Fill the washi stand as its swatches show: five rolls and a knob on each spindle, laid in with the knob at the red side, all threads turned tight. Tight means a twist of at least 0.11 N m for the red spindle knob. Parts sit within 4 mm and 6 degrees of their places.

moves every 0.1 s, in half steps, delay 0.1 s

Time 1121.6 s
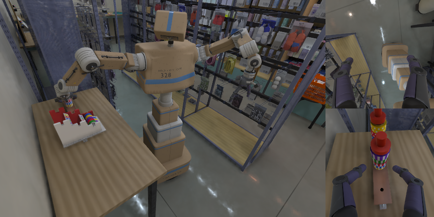C537 R340667482463570561586501551063t500459646i500539646e410578444 L625635462500600500410500457126t500575646i500426647e623561516

R496502511t500505500i500495500
R490510522499500498500
R483516530t500505500i500495500
R482518531t500505500i500495500
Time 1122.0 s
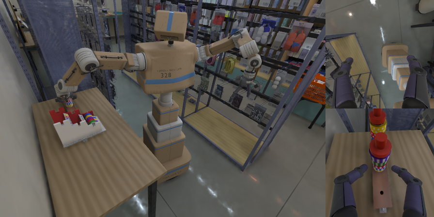C537 R339669485464571561586500551055t500464646i500535646e408579445 L625635462500600500410500457126t500575646i500426647e623561516

R487514524t500505500i500496500
R493508516t500505500i500495500
Rt500504500i500496500
Rt500504500i500496500
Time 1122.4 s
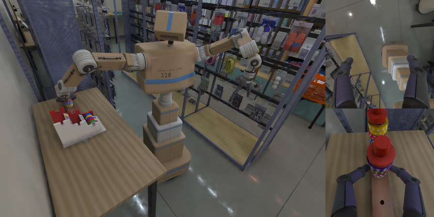C537 R336672489464571561586500551044t500469646i500530646e404582447 L625635462500600500410500457126t500575646i500426647e623561516

Rt500504500i500496500
Rt500501500i500499500
R501494504t500506499i500490498
R500476503t500512496i500481494
R500456497497498500500t500516495i500476492
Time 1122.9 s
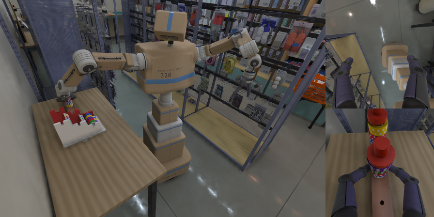C537 R336671489464571561586500551039t500472646i500528646e404582447 L625635462500600500410500457126t500575646i500426647e623561516

R493436477490498498500
R485424455482496497500t500517495i500476492
R480424433472494495500
R481432422465492496500
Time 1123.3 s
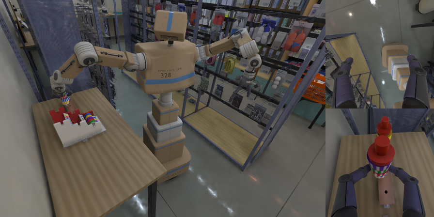C537 R334659482463577553585504553037t500473646i500527646e408572449 L625635462500600500410500457126t500575646i500426647e623561516

R485440421464492494500
R492442423462490493500
R499442430462488493500
R505442435462488493500
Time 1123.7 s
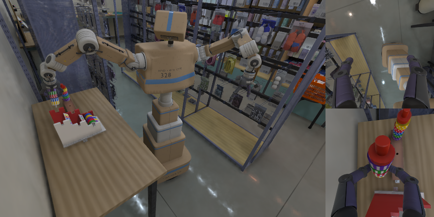C537 R331647464464589528581515556037t500473646i500527646e409560457 L625635462500600500410500457126t500575646i500426647e623561516

R512442440462488493500
R519444445464486491500e506460547
R525448452464486491500
R532452457464484491500
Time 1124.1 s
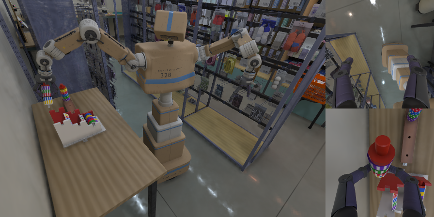C537 R334636450468595500577526559037t500473646i500527646e410550468 L625635462500600500410500457126t500575646i500426647e623561516

R539468462464482491500
R544484465465482493500e506482532
R551500473467482491500e508494501
R559512477467482489500e503500495
